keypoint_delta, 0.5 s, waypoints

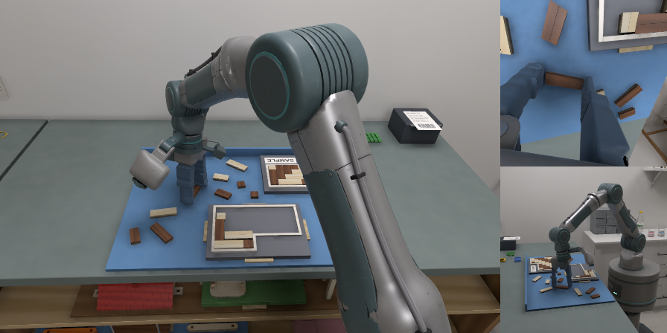R -130 567 601, -5 99 -16, -31 -17 -94, 63. Base. Camera 597, 2 61 79, 100 -4 0

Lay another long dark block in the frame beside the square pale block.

R500502500498499495502501505 B500499500
